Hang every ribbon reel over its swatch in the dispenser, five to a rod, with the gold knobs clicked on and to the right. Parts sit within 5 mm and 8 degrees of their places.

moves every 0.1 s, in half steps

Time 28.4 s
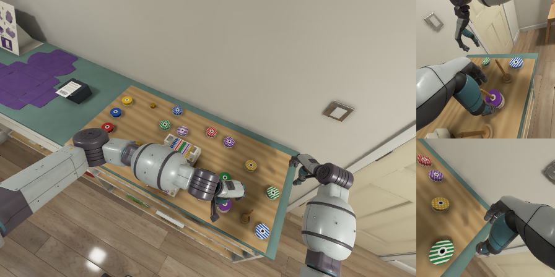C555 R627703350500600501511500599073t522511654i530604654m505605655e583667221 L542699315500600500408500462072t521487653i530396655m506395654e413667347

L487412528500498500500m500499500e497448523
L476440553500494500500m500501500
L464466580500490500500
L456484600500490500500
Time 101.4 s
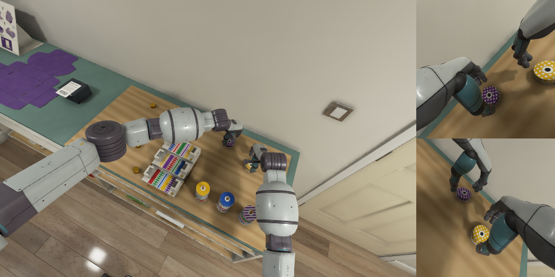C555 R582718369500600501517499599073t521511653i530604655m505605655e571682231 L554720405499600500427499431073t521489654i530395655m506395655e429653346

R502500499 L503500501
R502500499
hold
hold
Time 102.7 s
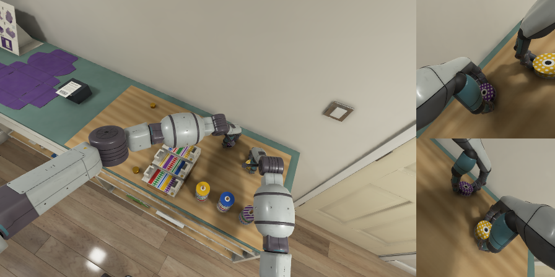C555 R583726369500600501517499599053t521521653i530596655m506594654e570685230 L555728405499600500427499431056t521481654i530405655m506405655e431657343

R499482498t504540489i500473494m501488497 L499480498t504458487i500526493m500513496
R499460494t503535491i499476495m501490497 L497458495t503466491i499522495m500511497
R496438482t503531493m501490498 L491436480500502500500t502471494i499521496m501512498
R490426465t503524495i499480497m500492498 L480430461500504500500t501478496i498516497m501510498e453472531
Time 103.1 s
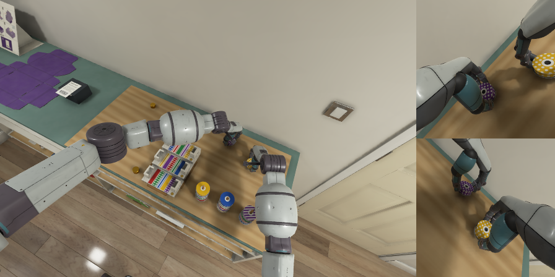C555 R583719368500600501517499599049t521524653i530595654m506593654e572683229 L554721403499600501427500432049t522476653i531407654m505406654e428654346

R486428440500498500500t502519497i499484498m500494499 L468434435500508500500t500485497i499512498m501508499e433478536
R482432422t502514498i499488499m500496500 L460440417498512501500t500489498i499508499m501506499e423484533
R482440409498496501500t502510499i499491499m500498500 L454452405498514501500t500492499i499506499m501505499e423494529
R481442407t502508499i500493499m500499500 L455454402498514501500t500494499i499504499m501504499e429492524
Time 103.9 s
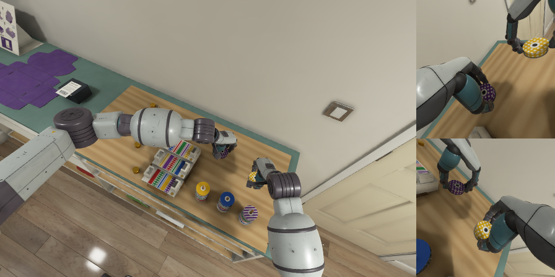C555 R576696338501600502514498599052t521521653i530595655m505593654e583672199 L539701371500600502418501443052t521480653i530408655m505407654e401649356

R478446404498496501500t501512499i499491499m501498500e525438411 L453454403496514502500t500490498i499505499e459484510
R479452402t501518497i500488498m501496499 L455454402498514501500t500491499e464486508
R480468399499496503500t501519497i500487498 L455456402498514501500t500490499i499506499e468486508
R481486401t501517497 L454460400499514503500t501488499i499507499m501505499e472486506
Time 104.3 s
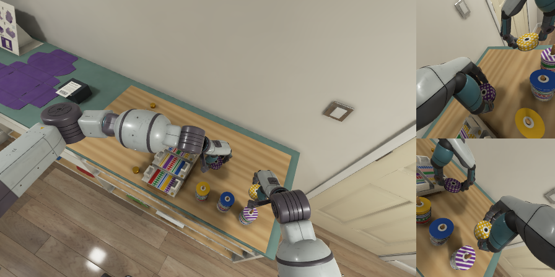C555 R571686316501600502511498599051t521522653i530595655m506592654e587659180 L529690350501600502412501452052t521479653i530407654m505406654e393647358

R481500416t502515498m500496500 L453472398497514503500e476492505
R487506438498498501500t502514498i499489499m500497500 L454482400496514502500e478496501
R491510467 L460500417496512502500
R498504490t501512499i499490499 L470510439499510503500t500489498i499506499
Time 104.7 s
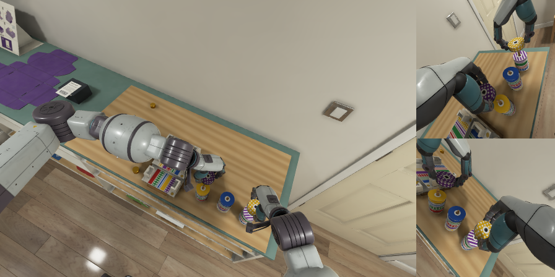C555 R567686303501600501510499599051t521522653i530595655m506592654e588644165 L521686332500600501409501459051t521479653i530408654m505406654e388646358

Rt501510499i500491499m500498500 L485512467
Rt501509499i500492499 Lt500490499
Rt501508499i500493499m500499500 L501500497498500501500
Rt501506499i500494499 Lt500488499i499507499
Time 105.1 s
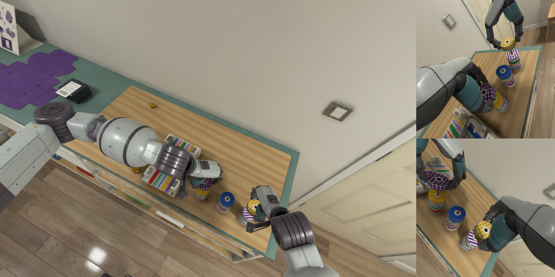C555 R567686303500600501510499600052t521522653i530595655m506592655e588644165 L518688326499600501407500462052t521479653i530408654m505407654e387647358

Rt501505499i500495499m500500499
hold
Rt501508499i499494499 L501500502t500489498i499506499
R498500501t502512499i499491499m500498500 L499500503t500490498
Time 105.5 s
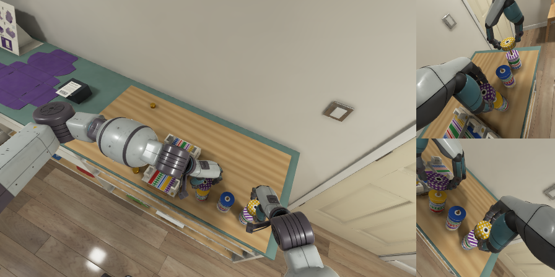C555 R567686303500600501510499600052t521521653i530595655m506593654e588644165 L518688326499600501407500462051t521479653i530408654m505406654e387647358

Rt502518497i499488498m500496499
Rt502519497i500487498m500495499
Rt502518497 Lt500487499i499507499
Rt501516498m500496500 Lt501486499i499508499m501506499
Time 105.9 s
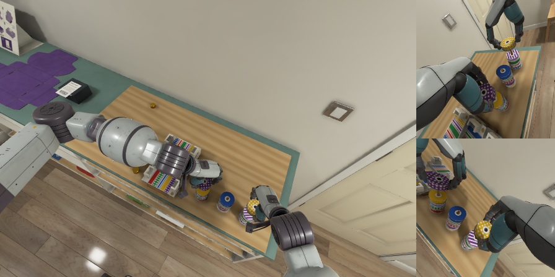C555 R567686303500600501510499600051t522522653i530595655m506592654e588644165 L518688326499600501407500462052t521479653i530408654m505406654e387647358

Rt501514498i499489498m500497500
R502506499t501513499 L502508499t501487498
R505518497t501511499i499491499m500498500 L502520499t500489498i499506499m501505499
R507532497t501510499i500492499 L502534499t500491499i499505499
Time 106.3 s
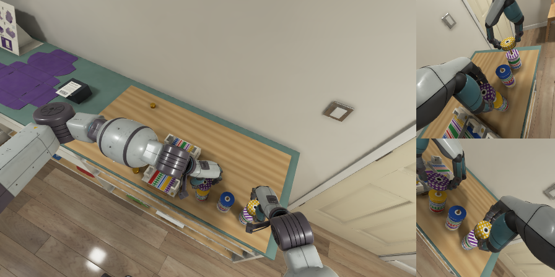C555 R567688303500600501510499600051t521522653i530594654m506592654e588644164 L518689326499600501407500462051t521479653i530408654m505406655e387648358

R504540498t501509499m500499500 L502542499t500492499m501504499
R500546500t501508499i500493499 L500548500t500491499e496522495
R500548500t501507499i500494499m500500499 L500548500t500489499e493522494
R500540500t501506499 L498536501t500488499i500506500m501505499e494518496
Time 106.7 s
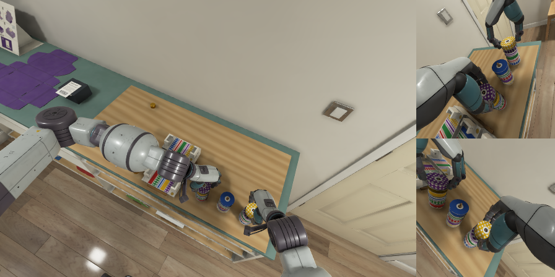C555 R568697303500600501510499600052t521521653i530595655m505592655e587647164 L518698326499600501407500462052t521479653i529408654m506406655e386653357

L500520500e497510497
Rt501510499i500492499m500498500 Li500506499
R500498500t501515498i499489499m500497500 Lt500490499
Rt502518497i499488498m500496499 Lt500492499i499504499m501504499
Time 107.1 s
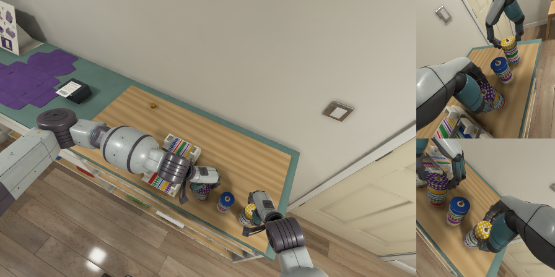C555 R568699303500600501510499600051t521521653i530594655m505592654e587647163 L518701326499600501407500462052t521479653i530408655m506406655e386654357

Lt500493499i499503500m500504499
Rt502515498i500489498m501497499
R500500500t501507499i500494499m500499500 L500500500t500496500i500502500m500502500
R500502500t500499500i500500501m500500501 L500502500t500499500i501500500m501500500
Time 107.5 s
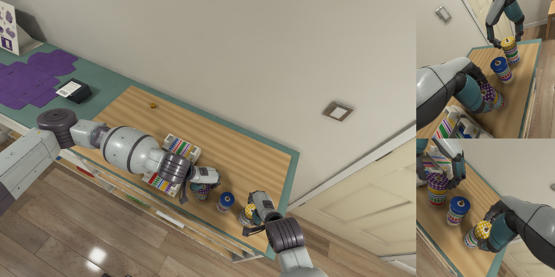C555 R568699303500600501510499600051t522522653i530595655m506592654e587647163 L518701326499600501407500462053t521480653i529408655m506406655e386654357

R500504500i500501500m500501500 Lt500501500m500499500
Rt500499500m500501500 L500502500i500499500m500499500
R500492500i500501500 L500492500t500501500m500499500
R498474501t500499500i500501500m500502500 L498474501t500501500i500498500m500499500
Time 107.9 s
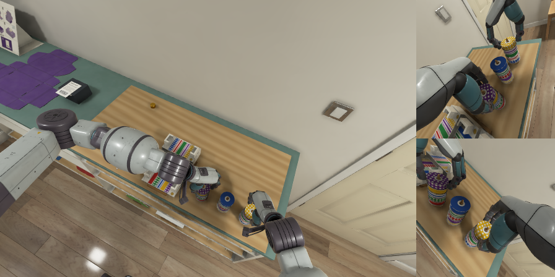C555 R568700303500600501510499600054t521520653i530596655m505593654e587648163 L518701326499600501407500462055t521481653i530407655m506405655e386654357

R491452504t500495500i500505500m500505500 L495452509t500505500i500495500m500495500
R479440507500498500500t500492500i500507500m500509500 L489442518500498500500t500507500i500491500m500492500
R457446517500496500500t500492500i500507500m500509500 L477452541500494500500t500507500i500491500m500492500
R430464530498494501500m500507500 L462472566500492500500t500504500e449474508
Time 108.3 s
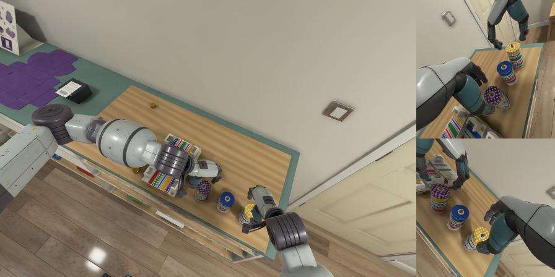C555 R564689304501600501509499600069t521513653i530603655m505601654e588648166 L516691330500600501408500461069t521487654i530398655m506397655e384649358

R406482539498492501500 L449496590498490501500e429482504
R395490544500490500500 L443504601498488501500i500499500e423488500
R390494544500490500500 L441508606500486500500e424494498
R390496544500490500500 L441510602500486500500e427496494
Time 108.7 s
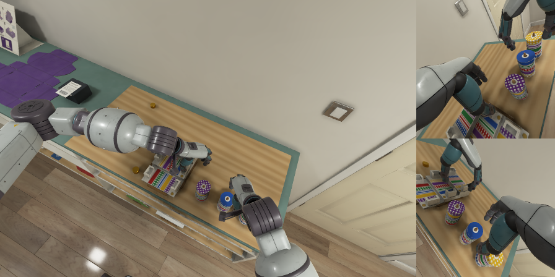C555 R544686312500600501503499600073t521511653i530605655m505605654e586664183 L505691349499600500411499454073t521489653i530396655m506396655e370646358

R392496543500490500500 L441512602500486500500e430496492
R392496543500490500500 L442510604502488499500e437492492
R390506542498490501500 L440514605500488500500e441494492
R390512544500490500500 L440510605500488500500e447494491
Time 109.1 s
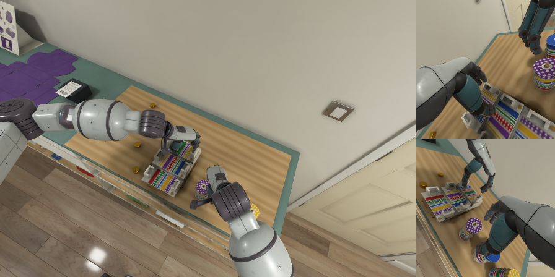C555 R522686320500600500496500600073t521511653i530605655m505605654e580677205 L493693369499600500416499446073t521489653i530396655m506396655e357645357

R395520544500490500500 L440508605500486500500e451494490
R396528542500490500500 L441512602502486499500e458496491
R396532542500490500500 L441516602502486499500e463496491
R396534542500490500500 L442520604502486499500
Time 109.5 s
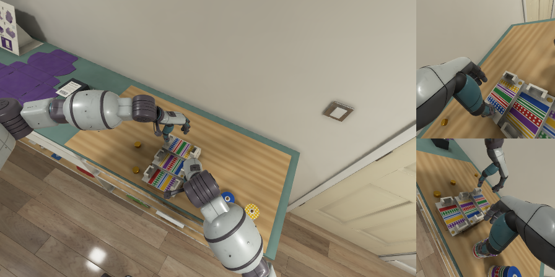C555 R501691329500600500489500599073t521511653i530605655m505605654e571687224 L481696390499600500421499439073t521489653i530396655m506396655e348644355

R396532542501490502500 L442522604500488500500
R396534542501490502500 L441526602500488500500
R396534542502490499500 L443526601503488501500
R396532542502490499500 L444526599503486501500e488500497
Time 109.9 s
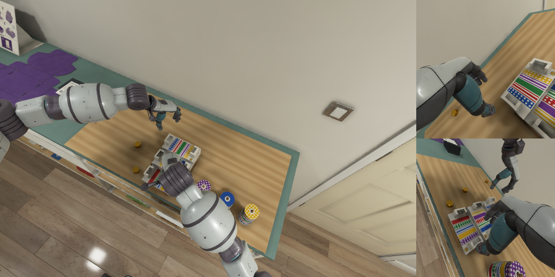C555 R480698338500600500482500598073t521511653i530605655m505605654e558694239 L470700411499600500427499432073t521489653i530396655m506396655e343645353

R396534542500490500500 L442530599502486499500e492498497
R396534542501490502500 L441528602502488499500
R396534542503490501500 L441528602502488499500
R397536539503492501500 L442530599500486500500
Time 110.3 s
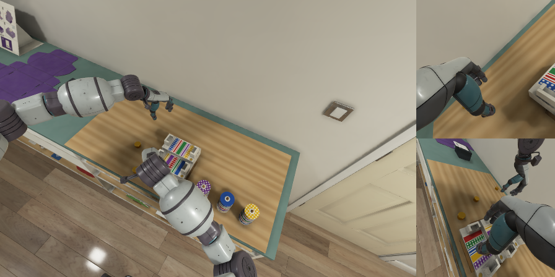C555 R460705346500600500475500597073t521511653i530605655m505605654e544699252 L458706431499600500433499426073t521489653i530396655m506396655e343645353

R399540540500492500500 L443530601500486500500
R406546539501492502500e435516545 L444526603503488501500e521502508
R422554532501492502500 L444532599503488501500e526504508
R448554522503494501500 L447534595503488501500e532508507
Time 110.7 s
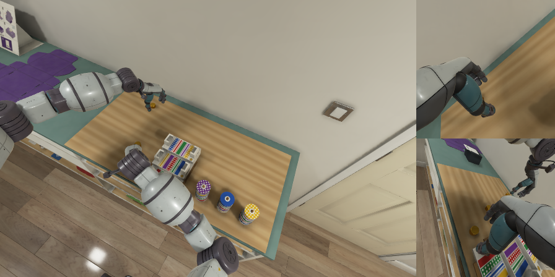C555 R442713353500600500471501596073t521511653i530605655m505605654e531703262 L448711448499600499439499421073t521489653i530396655m506396655e347646354

R472540511 L457538579503490501500e536514506
R490522502 L471544555503492501500e532516503
L485538529
L494520511
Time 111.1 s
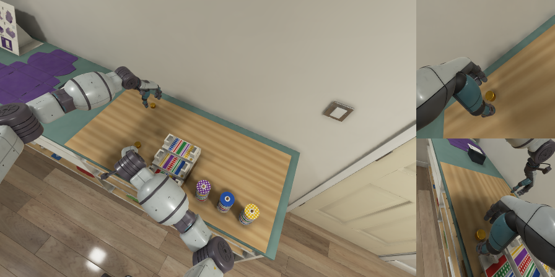C555 R437719355500600501469500595073t521511653i530605655m505605654e529705261 L439720463499600499444499417073t521489653i530396655m506396655e353649355

hold
hold
L502500499
hold
hold
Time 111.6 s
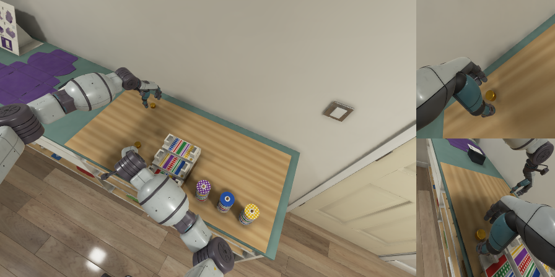C555 R437719355500600501469499595073t521511653i530605655m505605654e529705261 L439721463499600500444499417073t521489653i530396655m506396655e354650355

L503500501
hold
hold
hold
R500522500t500505500i500497500m500497500 L502520499t500497500i500503500m500504500
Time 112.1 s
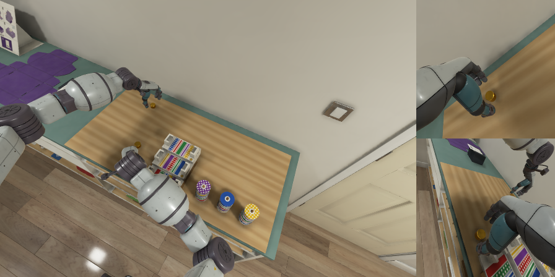C555 R437720355500600501469499595073t521511653i530605655m505605654e529705261 L439721464499600500444499417073t521489653i530396655m506396655e354650355

R500540500t500509500i500494500m500493500 L502540499t500494500i500506500m500507500
R502546499t500512500i500491500m500490500 L501546497t500490500i500509500m500510500
R501528502t500511500i500489500m500489500 L500528500t500489500i500511500m500511500
R500514500t500510500i500489500m500489500 L498512501t500490500i500511500m500511500
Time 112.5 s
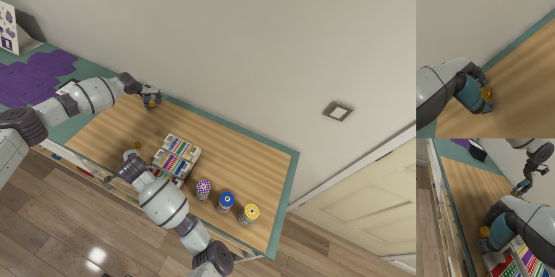C555 R437727355500600501469499595050t521524653i530594655m505594654e528707258 L439728463499600500444499417051t521479654i530407655m506407655e356653354

Rt500509500i500489500m500489500 Lt500490500i500511500m500511500
Rt500509500i500489500m500489500 Lt500490500i500511500m500511500
Rt500509500i500494500m500495500 Lt500490500i500506500m500506500
Rt500503500i500494500m500495500 Lt500500499m500502499
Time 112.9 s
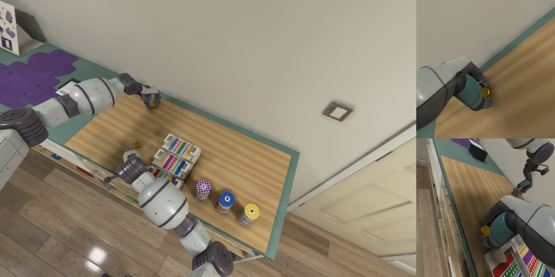C555 R437727355500600501469499595028t521534653i530583655m505583654e528708258 L439729463499600500444499417029t521467654i530418655m506418655e356653354

Rt500503500 Lt502481495i499514496m500508497
Rt501509498i500491498m501496499 Lt503473491i499521493m500511496
Rt502517495i500488496m501495498 Lt503468489i499523492m500513496
Rt501514496i499491497m500497498 Lt503470490i500520493m500511496
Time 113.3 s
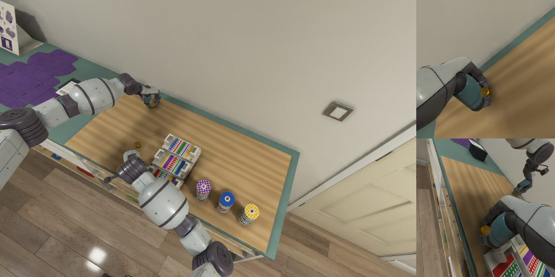C555 R437727355500600501469499595024t521535653i530580655m506580654e528708258 L439729463499600500444499417022t522464652i529422654m506421654e356653354

Rt502514496i499489497m500495499 Lt503473491i500518494m501510497
Rt502513497 Lt502477493i500515495m501508497
Rt502512497i500489497 Lt501481495i499512497m501507498
Rt502511498i500490498m500496499 Lt501486496i499509497m500506498
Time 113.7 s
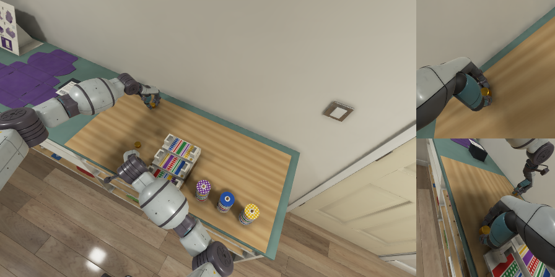C555 R437727355500600501469499595023t521536653i530580655m506579654e528708258 L439729463499600500444499417022t522465653i530422654m506421654e356653354

R500496500t501509498i500492498m500498499 L500496500t500489497i499507498m500504498
R502478499t501507498i499494498 L502480499t500493498i500505498
R505454497t501506499i499495499m500499500 L504458494t500494499i500504499m501503499
R521426493500502500500t501504499i500496499 L511440482500502500500t500493498i500505498e475470503
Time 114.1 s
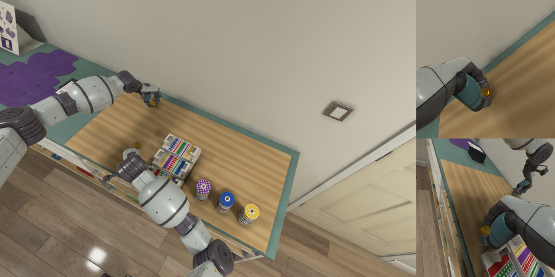C555 R438721355500600501469499595025t521535653i530580655m506579654e529706259 L440723463499600500444499417024t521466653i530422654m506421654e354652354

R539412484500504500500t501505499i500496499 L520436462500504500500t500489497i500507498m501504499
R563412475500506500500e549466502 L535442438500508500500t501488497
R582424467497508499500t501505499m500499499 L547452416500510500500t501486497i499508498m500505498
R597438462497508499500 L555460404497512499500t501485497i499509498m500506498
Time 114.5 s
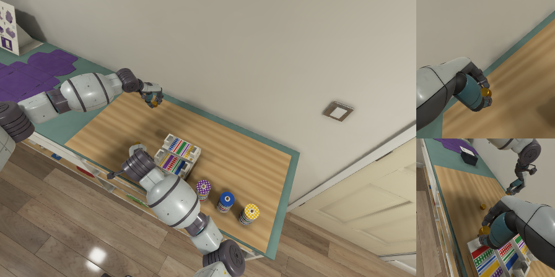C555 R451705349500600501473499596025t521534653i530580655m505579654e537701259 L447712450499600501440500420023t521465652i530422654m506421654e347647354

R604452458498510501500 L557464403497512499500t501484497i499510498m500507498
R610462456500510500500t501507499i500495499 L555466404498512501500t501485497i500509498m500506498e481488498
R610464456499510498500t501509498i500494498 L555466404498514501500t501488497i500508498e487486500
R610464458499510498500m500498499 L555464404498514501500t501491498i500505499m500504499e491486500
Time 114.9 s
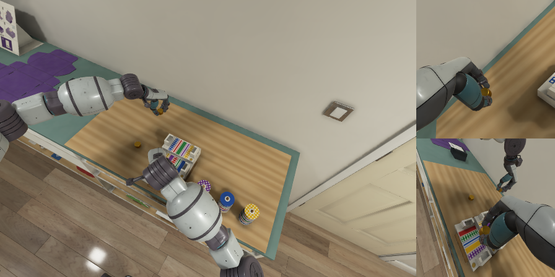C555 R472697341500600501479499598024t521535653i530580655m505579654e552697248 L458705430499600501433500426023t521465653i530422655m505421654e343645353

R609464459497510499500t501508498 L555466404497512499500t500494499i499504499e496490500
R609466459498510501500i499494499 L556466402497512499500t500496499i499502499m501503499
R608466457498510501500t502510498i499493499 L556466401497512499500t500497499
R610466456499510498500t502511497i499492498m501497499 L555466404498512501500t500498499i500501499m500502499
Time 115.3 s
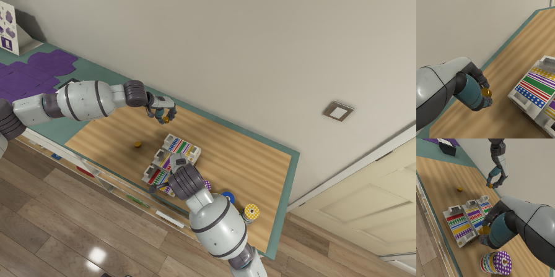C555 R494690332499600501486499599024t521535653i530580655m505579654e565690233 L469698411499600501427500431025t521467653i529422654m506422655e342644353

R610466456499510498500t502510498 L557468403498512501500
R610472458499510498500t501509498m500498500 L557472403498514501500t500495499e522492510
R612482457498510501500t501508498i500493498e554450402 L556478402498514501500t501492498i500503499m501503499e527492510
R611490455498510501500 L558482401500514500500t501488498i500506499m501504499e531496510
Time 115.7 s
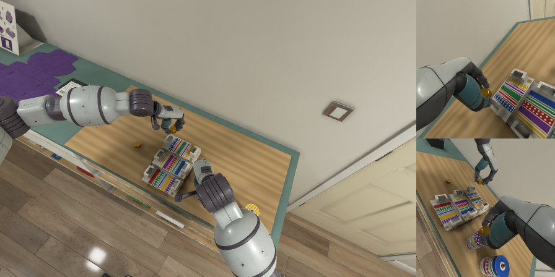C555 R516685323500600501493499600024t521535653i530580655m505579654e576682215 L480693392499600501421500438024t521466653i530422654m506422654e346643355

R613490454500510500500t501507498i500494498 L557484399500512500500t501488497m501504498e535502508
R613494454499510498500t501507499 L557486399497512499500t501488497i500507498m500505498e542504509
R613494454499512498500i500495499m501499499 L556484402498512501500t500490498i500506498e546502509
R611496455500512500500t501510498i500493498m501498499 L556486401498514501500t500492498m500505498e551502510
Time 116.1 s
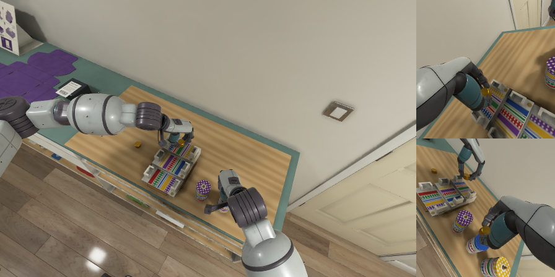C555 R538683314500600500501500600024t521535653i530580655m506579654e584670193 L492690372499600501416500445023t521466653i530422654m506421654e354643357

R612494457500510500500 L558484401500514500500i499504499e555502510
R611496455500510500500t501508498i499494498 L557486399500512500500t500492498e560502510
R608494457500510500500i499494499 L558484401500512500500t500491498m500504499e564502510
R591494464500508500500 L558484401498512501500e568500508
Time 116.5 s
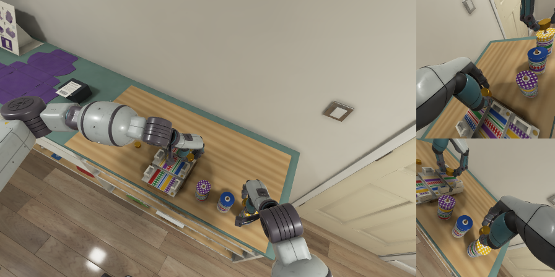C555 R560682305500600501507499600024t521535653i530580655m506579654e587655173 L504687352499600501412500453024t521466653i529422654m506422654e366643359

R569496473500506500500 L557486399498514501500e572502504
R538498487499504498500 L556486401497512499500e574500503
R514500496t501507499m500499500 L553488405498512501500t500493498i500504499
Rt501506499i500495499 L544490423498510501500
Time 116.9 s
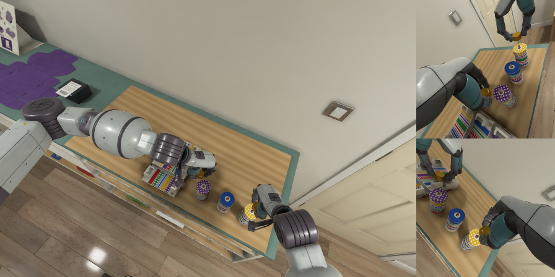C555 R567682303500600500509500600024t521535653i530580655m506579654e588647166 L513685334499600500409499459024t521466653i529422654m505422655e381644359

Rt501505499 L533486443500508500500
Rt501504499i500496499 L518492467499504498500
Ri500497499 Lt500491498i500505499
Rt501503500 Lt500490498
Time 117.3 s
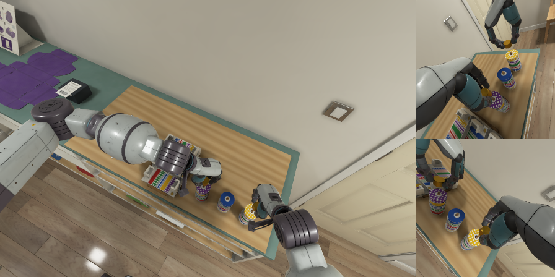C555 R567682303501600500510500600025t521534653i530580655m506579654e588647166 L518683326499600500407500463024t521466653i530422654m505422654e388644359

hold
R500500500t501505499
Rt501504499 Lt500492499
R502502499501500502500t501503499m499500500 L500504500t500493499i500504499m501504498
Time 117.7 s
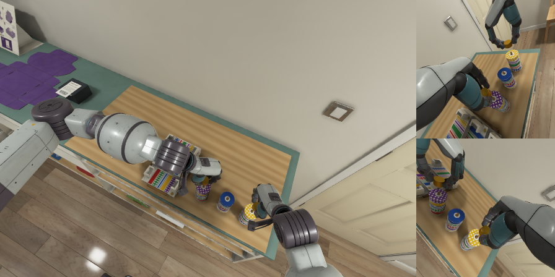C555 R567682303501600500510500600025t522534653i530580655m506579654e588647166 L518683326500600500407500463024t521466653i530422655m505422655e388644359

R499516498 L500516500502500499500t500494499i500503499
R499530498 L502530499504500498500t500495499i500502500m501503499
R499538498t501506499i499496499m501499500 L501538497505500497500t500496499i500501499
R503536501t501507499 L501538497506500499500m500502499
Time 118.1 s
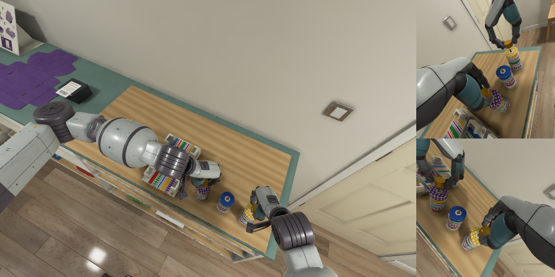C555 R567687303500600500510500600025t522534653i530580655m506579655e587647165 L518689326501600503407502463025t521467653i530422654m506421655e387647358

R502528499i499495499 L499532498t500498499i500501499m500502499e498510496
R500522500t500506499i500495499m500499499 L500522500t500496499
R500516500t500504499i500496499 L500516500t501492499i499503500m500503499
R500518500t500503499 L499518498t501489498i499505499m500504499
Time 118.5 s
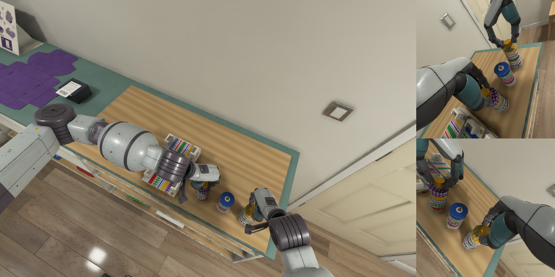C555 R567692303500600501510500600025t522534653i530580655m506579654e587649165 L518693326500600504407502463024t521466653i530422654m506421654e387649358

Ri500497499 L500512500t501488498i499506499
R500504500 Lt501491498
Rt501507499i500496499 Lt500493498i500504499
Rt501510498i500493499m500498500 Lt500495499i500503499
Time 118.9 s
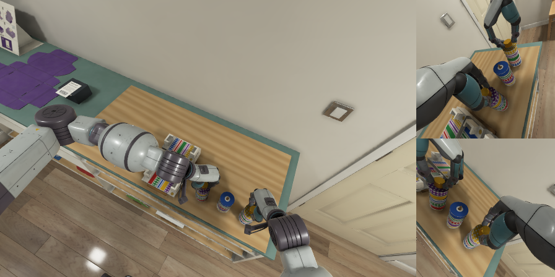C555 R567693303500600501510500600025t522534653i530580655m506579654e587649164 L518694326500600504407502463024t521466653i530422655m506421655e387650358

Rt501511497i500493498 Lt500497499i500502499m500503498
Rt501510498 Li500501500m500503499
Rt501507499i499494498m500498499 Lt500497499m500502499
Rt501505499i499495499 Lt500494499i500502499
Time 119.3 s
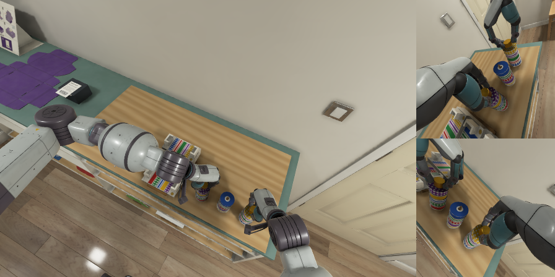C555 R567693303500600501510500600024t521535653i530580655m506579654e587649164 L518694326500600504407502463025t521467653i530422655m505421654e387650358

Rt501505499 L497500499i500503499m501503499
Rt501504499i500496499m500499500
Rt500503499i500497499 Lt500493499
Rm501500500
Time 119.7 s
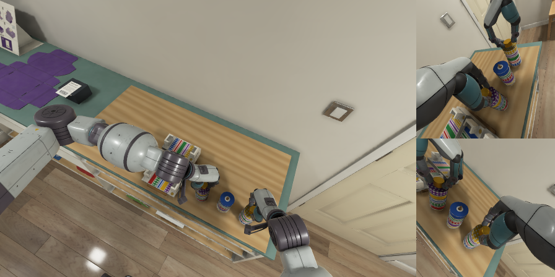C555 R567693303500600501510499600025t522534653i530580655m506579654e587649164 L518694326500600504407502463024t521466653i530422654m506421654e387650358

hold
R500502500t500502500i500499500m500500499 Lt500497499i500501499m500502499
R500504500t501500500i500500501m499500500 L500502500t500501500i500501500m500501500
Rt500499500i500501500 L500504500i500499500m500499500
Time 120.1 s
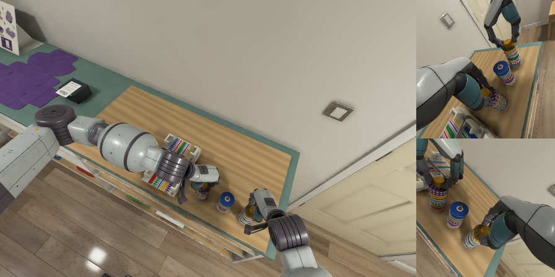C555 R567693303500600500510500600027t522533653i530581656m506580654e587649164 L518695326500600504407502463026t521468653i530422654m506421655e387650358

R500502500m500501501 Lt500501500
R500500500t500499500i500501499m500501500 Lt500501500i500498500m500498500
R500498500t500499500i500502500m500502500 L500498500i500498500
R500488500t500495500i500505500m500505500 L500488500t500505500i500494500m500494500
